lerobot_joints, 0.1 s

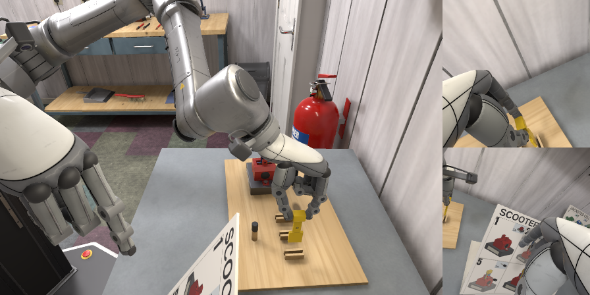R joints 97 50 -59 93 -108 93 -118, 634 -67 279, 0 0 -100, 100 0 0, 74, tips 9 -10 133, 17 112 134, 7 47 80, -11 44 71. L joints 109 47 -118 91 70 -53 113, 809 184 130, 11 -14 -98, -85 -52 -2, 8, tips 15 -31 134, 18 -64 136, 7 -48 70, -11 -45 62. Torso joints 648. Camera 866 -167 507, -42 70 -58, 88 48 -4
{"right_j1.pos": 96.7, "right_j2.pos": 49.9, "right_j3.pos": -58.6, "right_j4.pos": 93.5, "right_j5.pos": -107.6, "right_j6.pos": 92.5, "right_j7.pos": -118.0, "right_grip.pos": 71, "right_thumb_x.pos": 8.7, "right_thumb_y.pos": -10.1, "right_thumb_z.pos": 133.0, "right_index_x.pos": 16.8, "right_index_y.pos": 112.3, "right_index_z.pos": 133.9, "right_middle_x.pos": 6.5, "right_middle_y.pos": 47.3, "right_middle_z.pos": 80.4, "right_ring_x.pos": -10.9, "right_ring_y.pos": 43.5, "right_ring_z.pos": 71.4, "left_j1.pos": 108.9, "left_j2.pos": 47.4, "left_j3.pos": -117.9, "left_j4.pos": 91.3, "left_j5.pos": 70.1, "left_j6.pos": -53.0, "left_j7.pos": 112.6, "left_grip.pos": 8, "left_thumb_x.pos": 15.4, "left_thumb_y.pos": -31.4, "left_thumb_z.pos": 134.3, "left_index_x.pos": 17.7, "left_index_y.pos": -63.8, "left_index_z.pos": 135.7, "left_middle_x.pos": 6.8, "left_middle_y.pos": -47.6, "left_middle_z.pos": 70.3, "left_ring_x.pos": -11.1, "left_ring_y.pos": -45.1, "left_ring_z.pos": 62.2, "t1.pos": 648.4}

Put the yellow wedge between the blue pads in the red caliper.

{"right_j1.pos": 96.6, "right_j2.pos": 49.9, "right_j3.pos": -58.7, "right_j4.pos": 93.6, "right_j5.pos": -107.7, "right_j6.pos": 92.5, "right_j7.pos": -117.8, "right_grip.pos": 71, "right_thumb_x.pos": 8.8, "right_thumb_y.pos": -9.9, "right_thumb_z.pos": 133.1, "right_index_x.pos": 16.8, "right_index_y.pos": 112.3, "right_index_z.pos": 133.9, "right_middle_x.pos": 6.6, "right_middle_y.pos": 47.3, "right_middle_z.pos": 80.3, "right_ring_x.pos": -10.3, "right_ring_y.pos": 43.0, "right_ring_z.pos": 71.6, "left_j1.pos": 112.6, "left_j2.pos": 50.8, "left_j3.pos": -117.4, "left_j4.pos": 93.7, "left_j5.pos": 73.5, "left_j6.pos": -54.7, "left_j7.pos": 109.0, "left_grip.pos": 0, "left_thumb_x.pos": 17.5, "left_thumb_y.pos": -50.0, "left_thumb_z.pos": 129.2, "left_index_x.pos": 20.4, "left_index_y.pos": -46.3, "left_index_z.pos": 129.7, "left_middle_x.pos": 6.8, "left_middle_y.pos": -48.6, "left_middle_z.pos": 67.3, "left_ring_x.pos": -11.1, "left_ring_y.pos": -45.6, "left_ring_z.pos": 61.1, "t1.pos": 649.9}
